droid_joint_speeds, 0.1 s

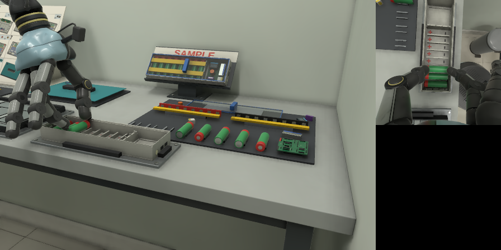R joints -83 38 -59 138 30 17 137, 496 151 58, 27 -30 -91, -69 -73 3, 41, tips 0 -34 176, 30 121 160, 0 31 178, -30 121 160. Torso joints 449. Base. Camera 467 -522 269, 37 86 -34, 92 -39 2

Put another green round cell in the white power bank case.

[0.03, -0.02, 0.00, -0.02, -0.01, 0.05, -0.02, 0.70, 0.000, 0.000, 0.000, 0.000, 0.000, 0.000, 0.000, 0.000, 0.000, 0.000, 0.000, 0.000, 0.000, 0.000, 0.000, 0.00]
